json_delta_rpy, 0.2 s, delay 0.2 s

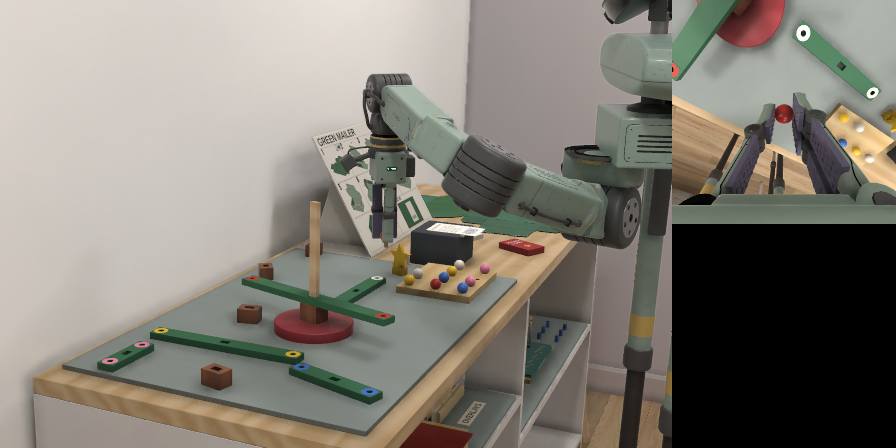R 589 -54 169, -1 -1 -100, 21 -98 1, 19. Base. Camera 542 1619 585, 8 -97 -24, -100 -9 2

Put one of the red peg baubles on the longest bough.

{"arm": {"position": {"x": 20.4, "y": 24.1, "z": 8.5}, "rotation": {"roll": 0.0, "pitch": -0.4, "yaw": 5.5}, "grip": 0.09}}
